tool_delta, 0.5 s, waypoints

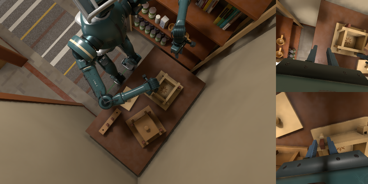R 97 1060 157, 0 100 -1, 62 0 78, 33. L 280 935 378, 25 94 -24, -62 -4 -78, 32. Base. Camera 1152, 0 99 13, 100 0 0

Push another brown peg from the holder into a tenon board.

R502494457500500500500 B500500500
